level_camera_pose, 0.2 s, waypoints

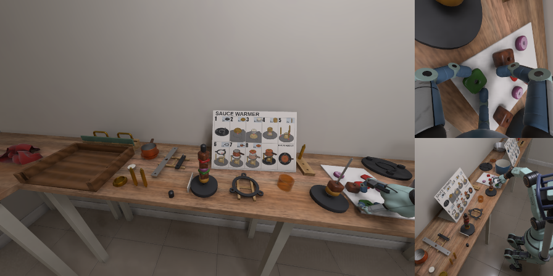R 599 454 350, 2 79 61, 88 -30 37, 47, tips 0 -32 134, 27 16 135, -27 16 135. Base. Camera 478, 0 47 88, 100 0 0
R650613338502579561588470537047t500500500i500500500m500500500 B500500500

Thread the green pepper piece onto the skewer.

R650614338501579562588469537044t500501498i499499498m501499498
